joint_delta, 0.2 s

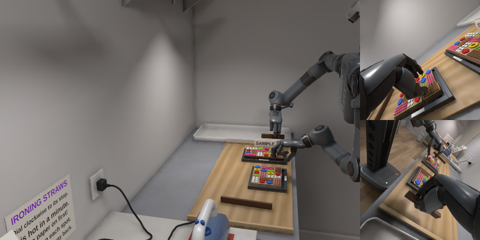R joints 39 90 -87 76 -28 63 47, 400 -453 97, 1 -1 -100, -5 100 -1, 7, tips 17 36 123, 25 59 125, 6 59 124, -14 42 56. L joints -3 11 -75 100 -61 -78 85, 359 -78 97, 41 2 -91, -91 -5 -41, 36, tips 17 -21 123, 26 -73 124, 6 -73 124, -13 -40 66. Torso joints 781. Base. Camera 280 1515 709, 33 -91 -26, -94 -33 -3

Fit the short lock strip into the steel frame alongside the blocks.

R502506501509498499505493t501510497i500495498m500495498r500500500 L501512503513508509491499t500498500i500502500m500502500r500500500 B500500500
